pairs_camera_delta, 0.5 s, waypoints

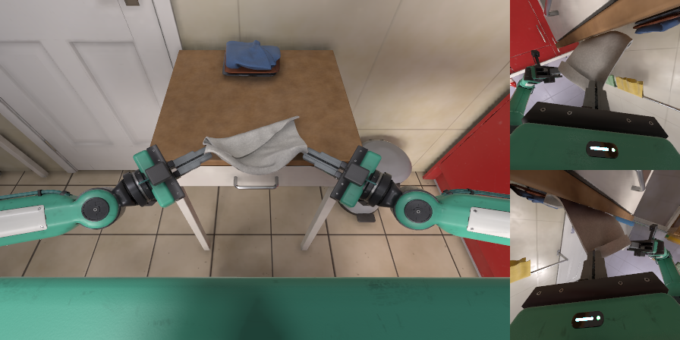R 115 -30 518, -83 -47 31, -50 87 -2, 3. L -104 -32 512, 83 -47 30, -50 -86 3, 2. Base. Head 0 56. Camera 1288, 0 -56 -83

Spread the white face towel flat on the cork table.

R: position x=+3 y=-12 z=-12 rotation rx=+12.6 ry=+0.2 rz=-12.4 grip=-2 | L: position x=-2 y=-12 z=-12 rotation rx=+12.9 ry=-0.2 rz=+12.4 grip=-2 | base forward=+0 left=+0 turn_left=+0.0 | head pan=+0.0 tilt=-0.1
